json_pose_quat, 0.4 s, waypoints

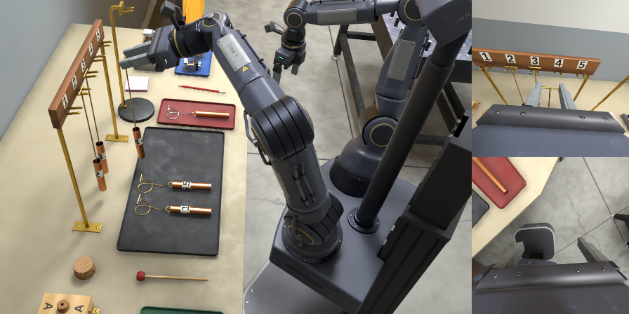R 391 -212 154, 0 0 -100, 0 -100 0, 110. L 571 265 383, 77 51 -39, 55 -83 0, 34. Camera -98 844 966, 36 -60 -72, -81 -58 8
{"right": {"position": [0.391, -0.212, 0.154], "rotation": [0.000, 1.000, 0.001, -0.001], "gripper": 0.110}, "left": {"position": [0.571, 0.265, 0.383], "rotation": [0.159, -0.799, -0.240, -0.527], "gripper": 0.034}}

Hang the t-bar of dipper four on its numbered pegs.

{"left": {"position": [0.628, 0.281, 0.382], "rotation": [0.161, -0.797, -0.237, -0.531], "gripper": 0.029}}
